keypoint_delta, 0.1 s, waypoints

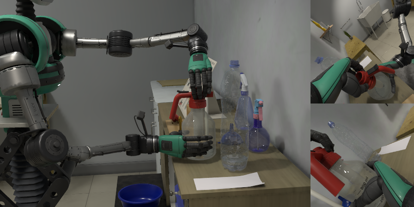R 126 399 1308, 84 0 55, 55 -2 -84, 96, tips 15 -14 122, 21 110 122, 4 109 123, -12 108 121, -28 105 102. L 126 255 1312, 4 100 -4, 12 3 99, 34, tips 14 -23 124, 21 -71 125, 3 -74 126, -13 -64 122, -27 -88 110. Base. Camera 1331, -1 21 98, 100 5 0

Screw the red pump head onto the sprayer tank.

R500500499503499496498501504t500510502i500490503m500499501r501497501l500497502 L500500499498500487503501514t500499500i500500501m500500501r500499500l500500500 B500500500
